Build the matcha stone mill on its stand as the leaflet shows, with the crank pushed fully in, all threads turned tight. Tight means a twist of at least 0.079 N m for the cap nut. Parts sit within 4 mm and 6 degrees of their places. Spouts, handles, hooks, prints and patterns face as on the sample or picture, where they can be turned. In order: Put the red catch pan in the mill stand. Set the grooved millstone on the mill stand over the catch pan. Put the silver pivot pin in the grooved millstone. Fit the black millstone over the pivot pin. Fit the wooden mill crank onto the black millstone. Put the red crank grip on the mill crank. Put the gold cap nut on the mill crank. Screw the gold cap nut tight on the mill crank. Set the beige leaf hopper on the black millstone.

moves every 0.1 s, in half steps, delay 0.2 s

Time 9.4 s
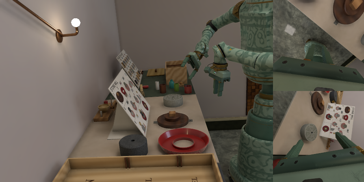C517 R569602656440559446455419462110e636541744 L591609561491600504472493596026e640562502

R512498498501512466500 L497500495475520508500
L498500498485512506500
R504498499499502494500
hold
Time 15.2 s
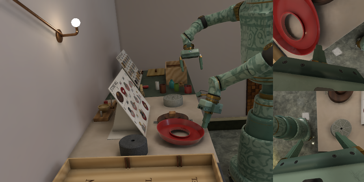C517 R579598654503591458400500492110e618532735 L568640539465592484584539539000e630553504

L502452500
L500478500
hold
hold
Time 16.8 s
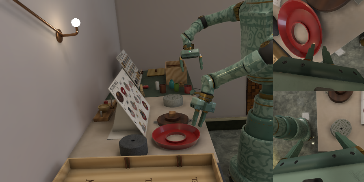C517 R579598654503591458400500492110e618532735 L558638537464592487587538531026e627551505

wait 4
L499508506
L498518512
L496526512500502502500e489510519
L493530505
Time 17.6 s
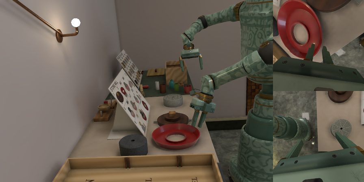C517 R579598654503591458400500492110e618532735 L558639538464592487587538531026e627551506

L492526501
L494520499
L496510499
L498502500
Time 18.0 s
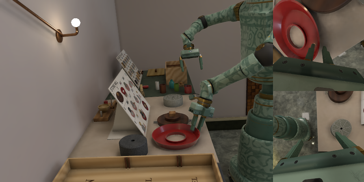C517 R579598654503591458400500492110e618532735 L557645539463592487587539531026e625554510

hold
hold
L502498500500500500474
hold
L500500500
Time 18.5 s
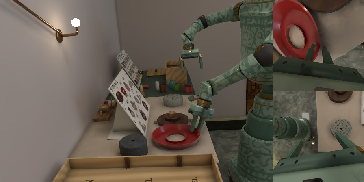C517 R579598654503591458400500492110e618532735 L556646539463592487587539531026e625555511

hold
L500498500
L500488500
L500472500
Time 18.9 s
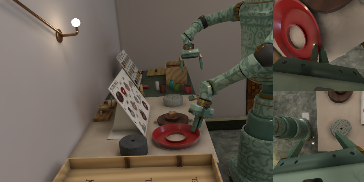C517 R579598654503591458400500492110e618532735 L556646539463592487587539531007e625555510

L500448500
L502430500
L500428498
L500438500
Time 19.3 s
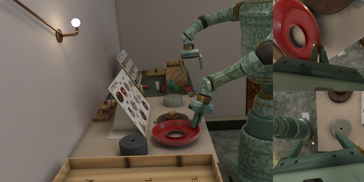C517 R579598654503591458400500492110e618532735 L557639539464592487587538531007e625552508

L498462500
hold
L500496500
hold
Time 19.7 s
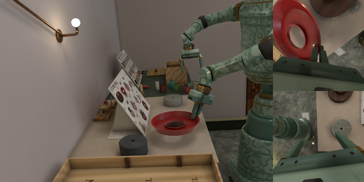C517 R579598654503591458400500492110e618532735 L557628539464592487587538531007e626546504

L501498504
L502494514500504502500
L503490533500510502500
L504484559498518502500
L506482582498526502500
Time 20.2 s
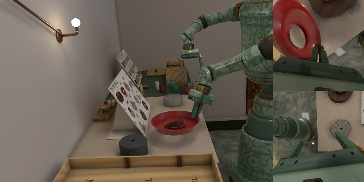C517 R579598654503591458400500492110e618532735 L557628540464592488587538530007e626546504

L508482600497534504500e471500530
L510488611499536504500e468502540
L509498606500534502500
L511508592500530502500
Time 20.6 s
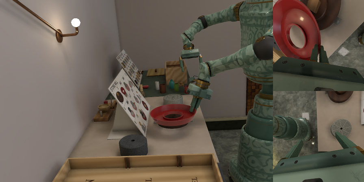C517 R579598654503591458400500492110e618532735 L558625556461592493591539513007e622547508

R502500500 L509514566500522502500
L508512542500514502500
L503506519
L503500507
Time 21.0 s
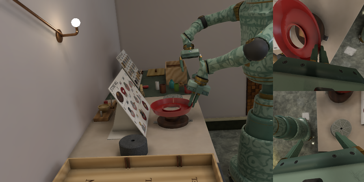C517 R579598654503591458400500492110e618532735 L560627575461592502592539493007e617549517

hold
hold
hold
hold
hold
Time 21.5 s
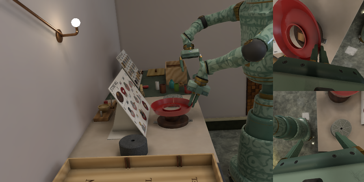C517 R579598654503591458400500492110e618532735 L560628577461592503591539491007e616550519

L500504500
L500512498
L502522498
L503530496
L504534499
L502534498
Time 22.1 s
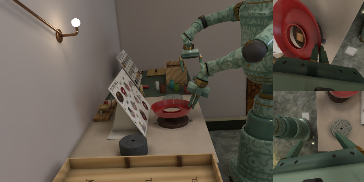C517 R579598654503591458400500492110e618532735 L560630577461592502591539491007e617551519

L502530500
L500524500
L500518500
L500510500
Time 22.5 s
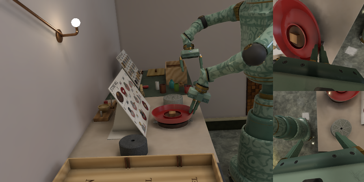C517 R579598654503591458400500492110e618532735 L561638577461592503591539491007e618555521

hold
hold
hold
L502502500498502498515
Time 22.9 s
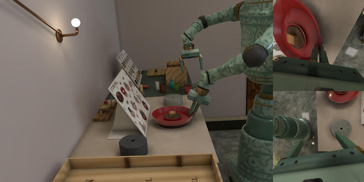C517 R579598654503591458400500492110e618532735 L561640577460592503591540491007e618557522

hold
L502502500498500500500
L500500500
L504490499
L510472497
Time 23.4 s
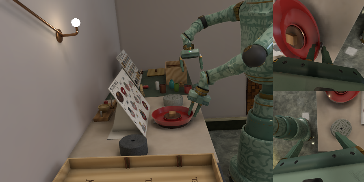C517 R579598654503591458400500492110e618532735 L561641577461592503591539490022e618557522

L516448498
L518428499
L518424501
L512436500e493464477
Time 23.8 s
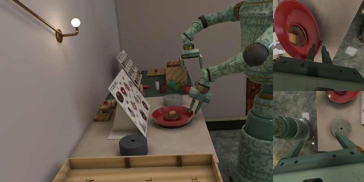C517 R579598654503591458400500492110e618532735 L562635577460592503591540490022e619554519

L506458499
L502482498
hold
hold
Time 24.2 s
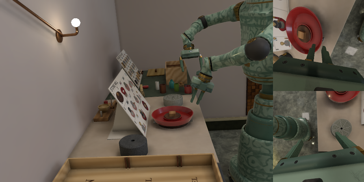C517 R579598654503591458400500492110e618532735 L565622577460592503591540490022e618548514

hold
B501500501
B503498503
L500498500 B507496506
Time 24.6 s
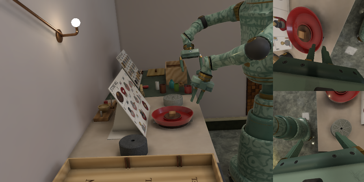C517 R579598654503591458400500492110e618532735 L565622576460592503591540490022e618548514

B511494510
B515492514
B518490517
L500500500 B520489519
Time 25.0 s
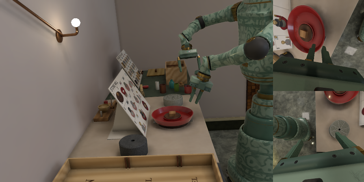C517 R575598653504591458400500490110e613532735 L563622575460592502591540492022e617547514

B523487521
B525486523
B527486524
B528485525
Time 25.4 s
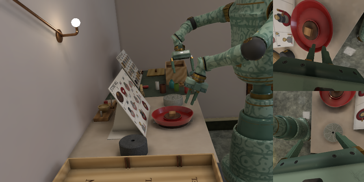C517 R564598651506591459401500484110e598532735 L556622572460592500592540498022e613547514

B528485526
B528485526
B528485526
B527485524
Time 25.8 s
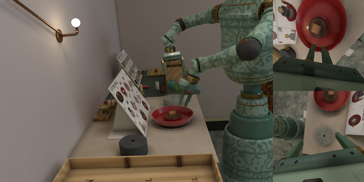C517 R549598647509591459403500477110e577532733 L547622568461592497592540504022e609548514

B525487523
B522488520
B519490518
B516491515
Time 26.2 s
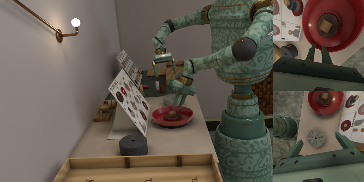C517 R535598642512591460405500470110e557532730 L539622563461592494591540511022e605548514

B513493512
B510494509
B506497505
hold
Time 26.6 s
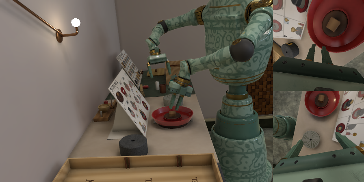C517 R528598638514591460406500466110e545532727 L535622560461592492591540515022e602547513

hold
R509514510500500500482 L507502525505498498540
R511536525 L512508553511498494540
R517560540 L518512582519496491540
